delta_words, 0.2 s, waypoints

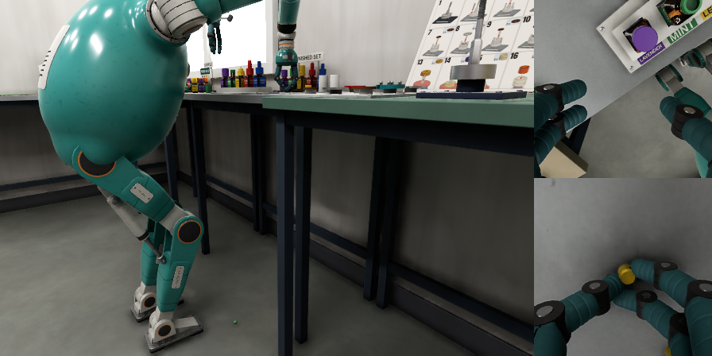R 79 6 1331, 0 100 0, 97 0 25, 0, tips 0 -7 144, 12 14 147, -12 -2 142. L -215 -154 1410, 0 100 0, -7 0 -100, 60, tips 0 40 146, 12 -37 147, -12 -38 147. Base. Camera 883, 0 28 96, 100 2 0

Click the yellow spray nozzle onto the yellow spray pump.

R down 1 open 1t500522487i500473487m500491495 L right 0 open 1t500500500i500500500m500500500
